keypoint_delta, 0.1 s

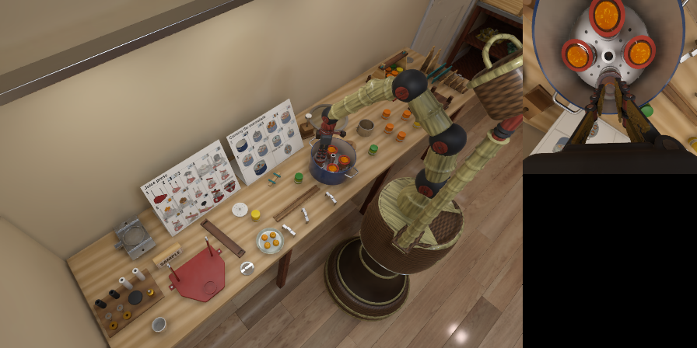R 317 1320 1059, 0 100 0, -10 0 -100, 19. Base. Camera 1435, 0 82 57, 100 0 0

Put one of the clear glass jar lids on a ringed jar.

R501504499497500481501500519 B500500500
